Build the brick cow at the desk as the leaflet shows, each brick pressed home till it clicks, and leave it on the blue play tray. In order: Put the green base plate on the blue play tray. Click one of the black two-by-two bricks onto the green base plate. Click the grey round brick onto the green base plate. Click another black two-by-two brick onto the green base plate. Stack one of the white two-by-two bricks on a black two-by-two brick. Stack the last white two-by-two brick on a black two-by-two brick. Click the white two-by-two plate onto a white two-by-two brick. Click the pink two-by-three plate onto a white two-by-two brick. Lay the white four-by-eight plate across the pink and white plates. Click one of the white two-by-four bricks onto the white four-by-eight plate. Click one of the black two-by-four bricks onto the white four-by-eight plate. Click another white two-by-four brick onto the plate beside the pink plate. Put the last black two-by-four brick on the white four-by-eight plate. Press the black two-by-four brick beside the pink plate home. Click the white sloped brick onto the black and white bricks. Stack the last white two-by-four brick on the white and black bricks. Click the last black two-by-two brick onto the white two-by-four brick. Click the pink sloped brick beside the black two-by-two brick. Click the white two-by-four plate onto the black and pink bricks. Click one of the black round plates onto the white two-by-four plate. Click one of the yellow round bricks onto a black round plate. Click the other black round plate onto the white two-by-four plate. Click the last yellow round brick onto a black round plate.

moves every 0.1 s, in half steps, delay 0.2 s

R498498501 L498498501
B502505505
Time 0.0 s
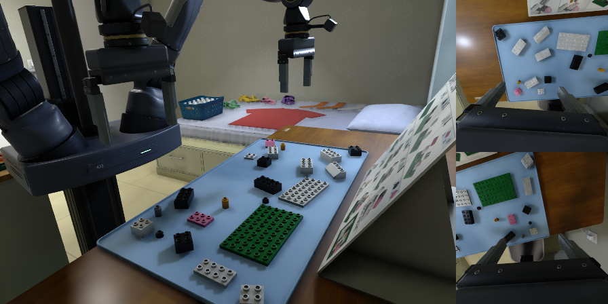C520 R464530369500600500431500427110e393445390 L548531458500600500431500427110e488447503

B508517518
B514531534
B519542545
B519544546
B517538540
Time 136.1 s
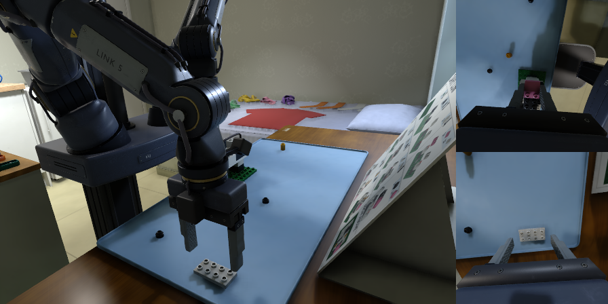C520 R490575346500600500582499442078e430472371 L486555419500600500417500556031e499453483

hold
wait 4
L501502504
L502508508
L501508506
R500500502 L500504502
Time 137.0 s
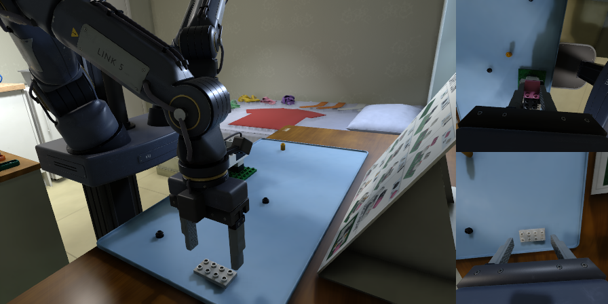C520 R491575347500600500582499442078e430472371 L487556419500600500417500556031e499453483

R500512500 L500500502
R500526500 L501500504
R498534500 L503500503
R498532502500500500500 L502500502
R498520502 L500502502
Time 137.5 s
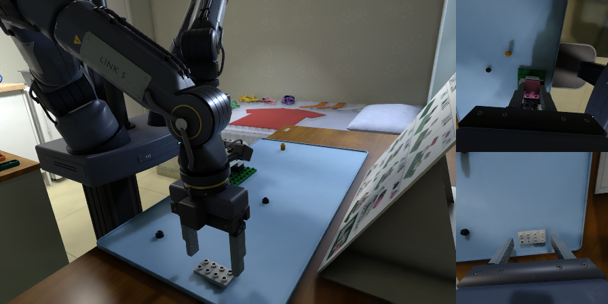C520 R491579346500600500582500442078e431474370 L487557420500600500417500556031e499453483

R500512502 L497502505
R500504500500500500500 L497504503
L498508502
L498514502
L498520502
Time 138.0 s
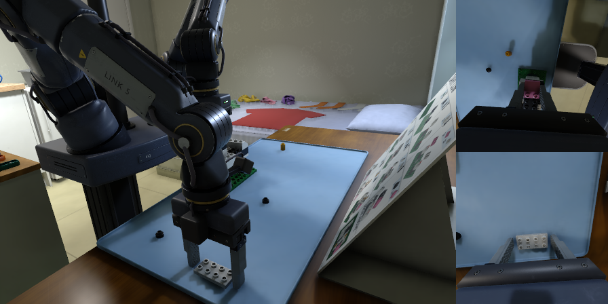C520 R491583346500600500582500442078e432477369 L487557420500600500417500556031e499453483

L498516502
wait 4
L498508502500500500510
R500498502500500500460 L499500504500500500508
R500498502500500500460
R498496502500500500460 L498498502
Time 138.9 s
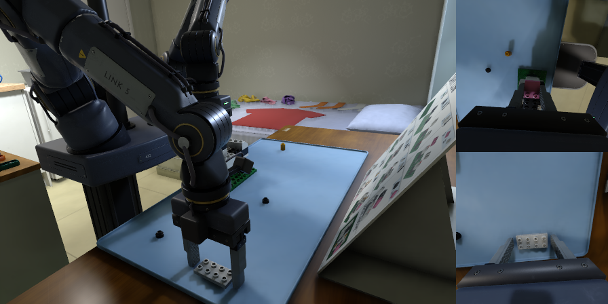C520 R491583346500600500582500442078e432477369 L487558420500600500417500556031e499454483

R498496502
R498498502500500500460
R500498502500500500490
R498496502500500500490 L500496502
R499482506500500500490 L501482504
R499468513e489484504 L503466505
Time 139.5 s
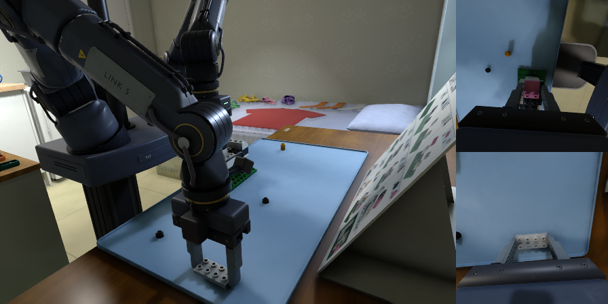C520 R491583346500600500582500442063e432477369 L487558420500600500417500556039e499454483

R500462520e490480508 L515452521
R498466529e492476512 L531450538500500500491
R502464549e494468520 L552468562
R502460567e493460526 L566492578
R502456587e495454534 L574510586
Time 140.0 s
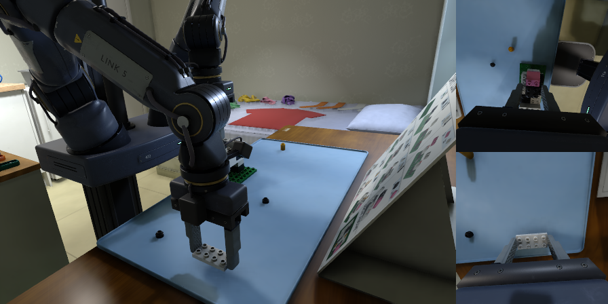C520 R490577350500600501582500442063e430473371 L490549423500600500417500556039e499450490

R501452598500498500500e494452538 L569518583
R500452606e494452540 L569526583
R500452606e494458540 L569532581
R500452602 L568536579
R500452602500498502500 L568540577
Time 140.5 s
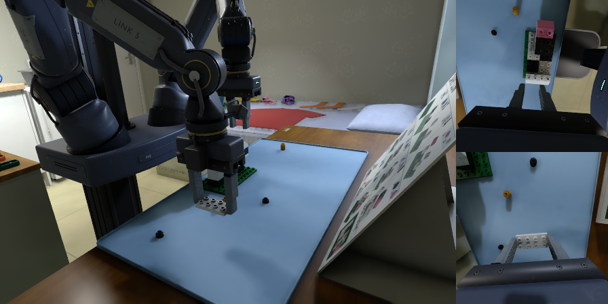C520 R491565372500600500582500443063e428460380 L508552444500600500417500556030e503447508

R500452606 L566542578
R500456606 L566542578
R499462611 L566542580
R501474608502498500500 L565542576
R500486604 L560542571
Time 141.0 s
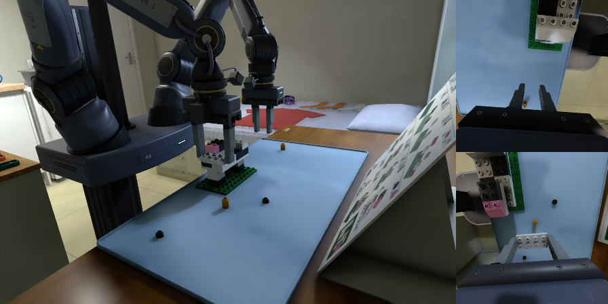C520 R491553399500600500582500443063e427451391 L526562464500600500417500556030e508450518

R500496596 L554540562
R500506574 L539534547
R500512547 L525528531
R498510521500498500500 L511514514
hold
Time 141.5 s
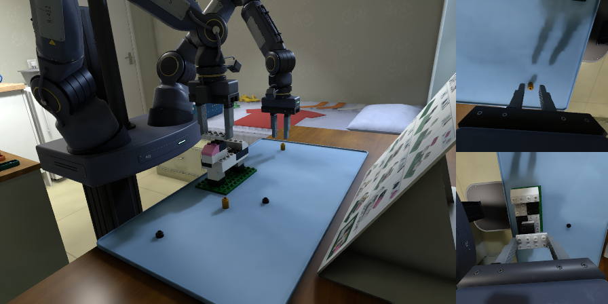C520 R492550424500600500583500444063e432448399 L541573481500600500417500556030e514455525

L498498500
hold
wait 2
R496500499 L498498498
L497498497
hold
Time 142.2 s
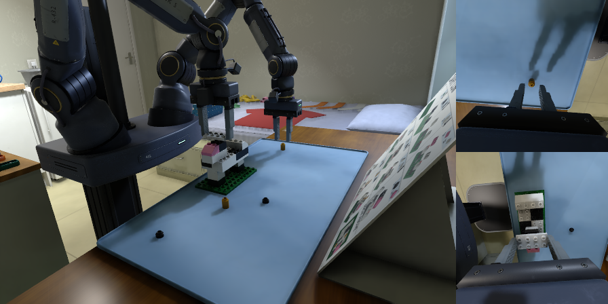C520 R492552427500600500583500445063e434448400 L543575483500600500417500556030e515456525

R498498498
hold
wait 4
R500504500
R500510502
R500510502
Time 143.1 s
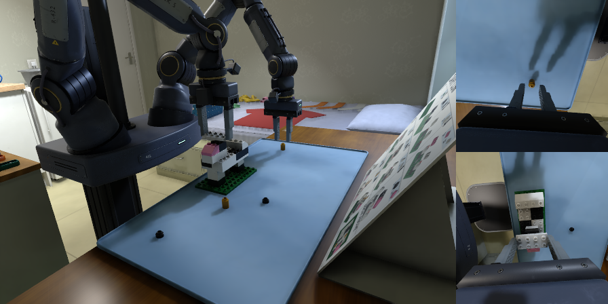C520 R492552427500600500583500445063e433448400 L543575483500600500417500556030e516456525

R498504502
R498500498
R495500497
R496500499
hold
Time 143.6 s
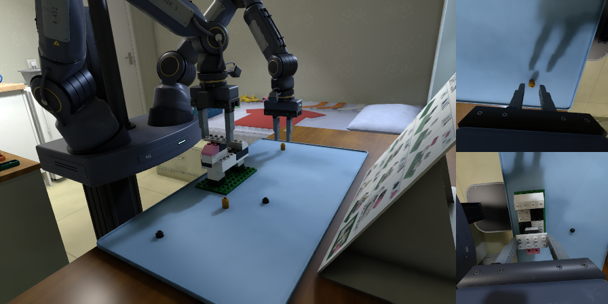C520 R492553427500600500583500445063e435449400 L543575483500600500417500556030e516456525

R498500500
R500502500
R500504500
R498508500
R498514500
R498518500
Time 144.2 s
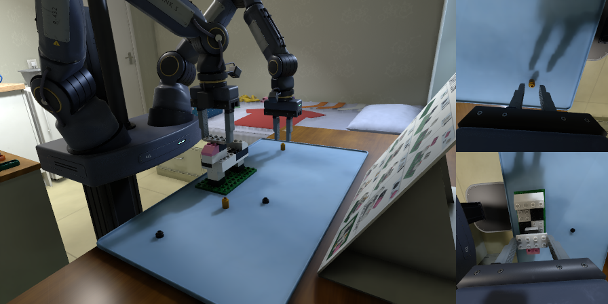C520 R492554427500600500583500445063e435449400 L543575483500600500417500556030e516456525

R498514500 L498498500
hold
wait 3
R498506500500500500510
R498500500500500500508
L498498500
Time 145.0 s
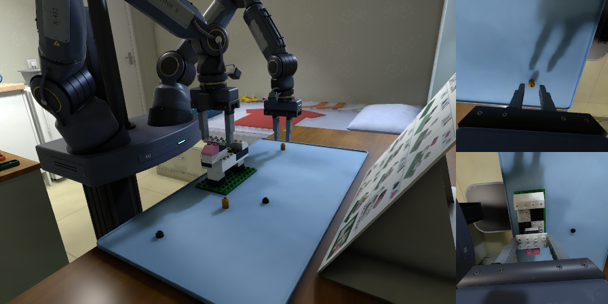C520 R492555427500600500583500445063e435449400 L543575483500600500417500556030e516456525

R498498500
hold
R498494500
R498484500
R500472498500500498460
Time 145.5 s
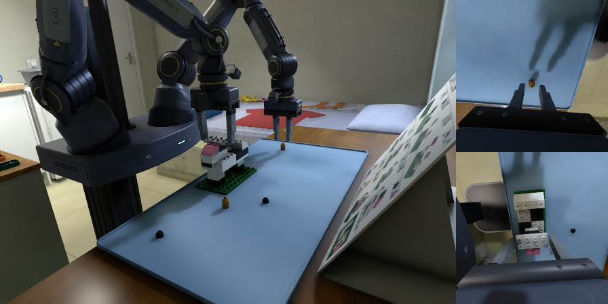C520 R492554427500600500583500445071e435449400 L543575483500600500417500556030e515456525

R510472488500500498460
R520480477500500500460
R524490470500500502472
R528496467
R533498462
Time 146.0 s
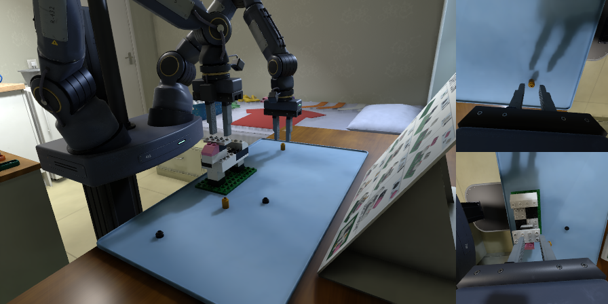C520 R495549424500600500583500445031e433448400 L543575483500600500417500556030e515456525

R535500462
R532500467
R528506467
R531522465
R538542457500502498500
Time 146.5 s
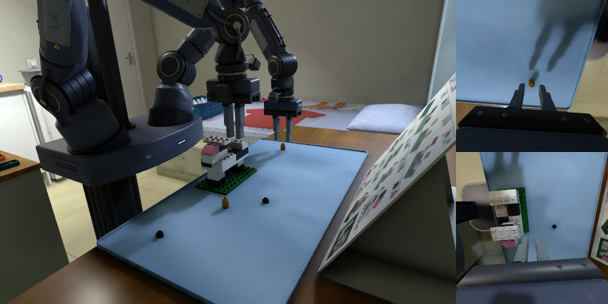C520 R503549415499600500583501445015e437452397 L543575483500600500417500556030e515456525

R540564457
R535578462
R532580467
R526572470
R519556475
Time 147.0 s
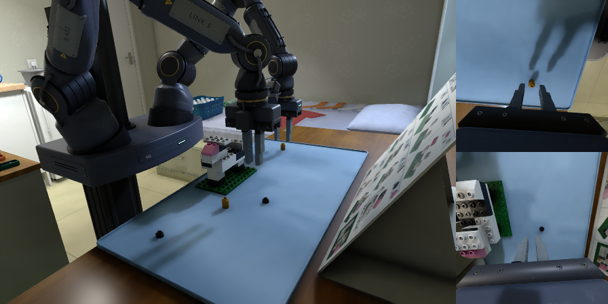C520 R513564404500600500583500444015e447462393 L543575483500600500417500556030e515456525

R513538485
R507518492
hold
hold
R498498500
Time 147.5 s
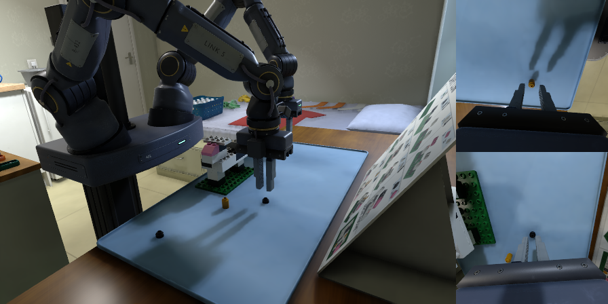C520 R518575400500600500583500444015e454471390 L543575483500600500417500556030e515456525

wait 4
R498510500
R498522498
R498528498
R500524498
R500516500
R498510500
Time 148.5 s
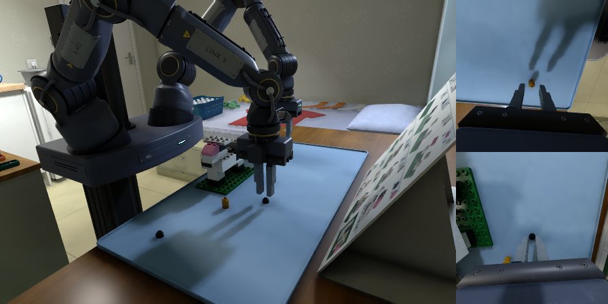C520 R518578399500600500583500444015e455473390 L543575483500600500417500556030e515456525

hold
hold
hold
R498498500500500500486
hold
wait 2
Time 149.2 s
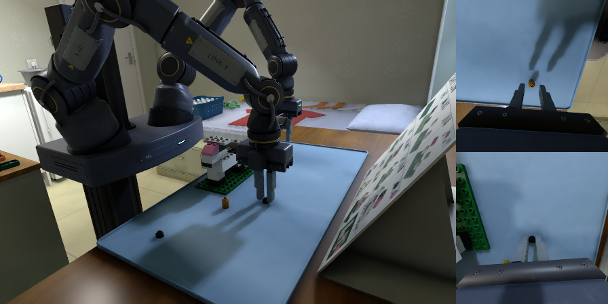C520 R518582399500600500583500444015e456474390 L543575483500600500417500556030e515456525

hold
hold
R496490501e496502493
R495476503
R486458511
R474440524
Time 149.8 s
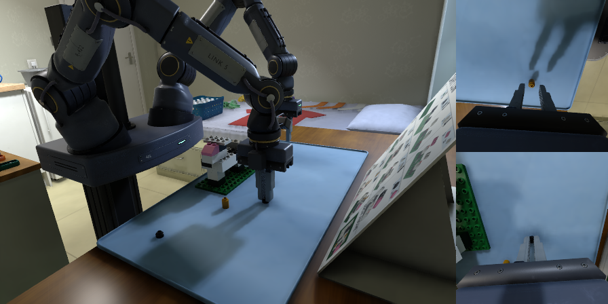C520 R518581400500600500583500444008e456474389 L543575483500600500417500556030e515456525

R462428535
R455422540
R452420543
R450418545
R449424546
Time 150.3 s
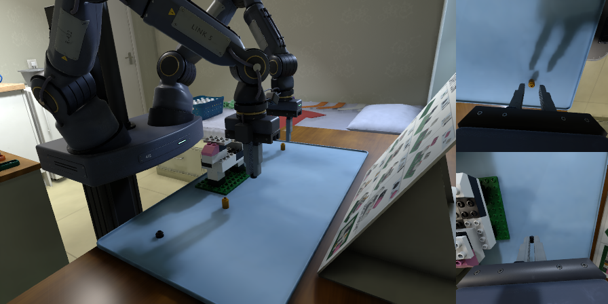C520 R512568405500600500583499444008e447463392 L543575483500600500417500556030e515456525

R449434546
R452452541
R459472537
R462486535
R466496530
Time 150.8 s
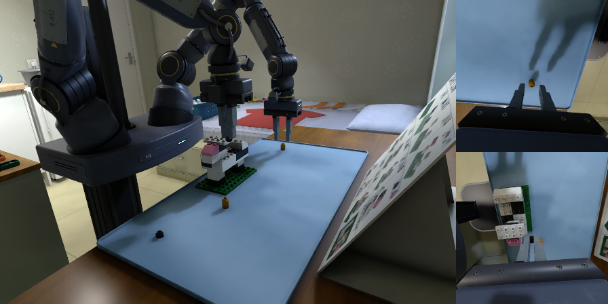C520 R498548417501600500583499444008e433449397 L543575483500600500417500556030e516456525

R467502528
R473510524
R481512516
hold
hold
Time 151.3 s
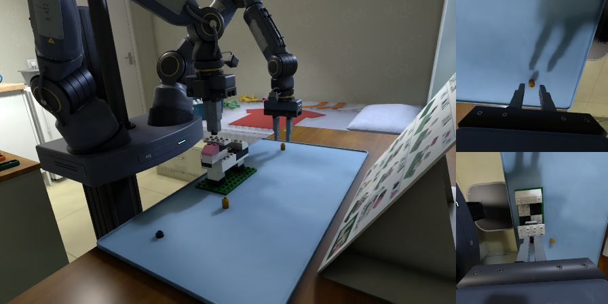C520 R490547425500600500583500444008e429446400 L543575483500600500417500556030e516456525

R498500500
hold
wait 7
R498504500
R498508500
R500508500
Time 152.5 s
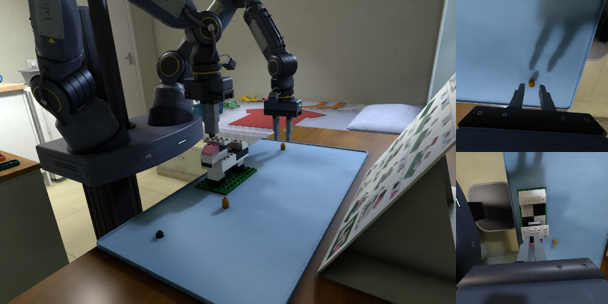C520 R489549426500600500583500444008e429446400 L543575483500600500417500556030e516456525

R500504502 L498500500
R498502500 L498510498
R495500497 L498520498
R495502497 L498524498
R496502501 L500524498
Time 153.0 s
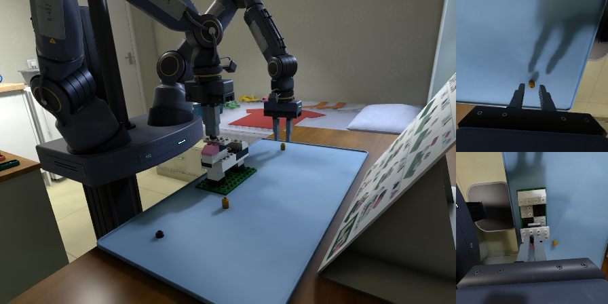C520 R489550426500600500583500444008e431447400 L543577483500600500417500556030e516457525

R498500500 L498516500
R500500500 L498510500
R500504500
R498506500
R498510500
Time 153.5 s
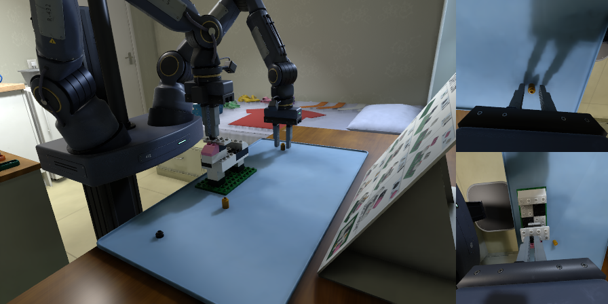C520 R489550426500600500583500444008e430447400 L543581483500600500417500556030e519459523

R498510500
R498510500
hold
hold
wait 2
R498504500500500500510
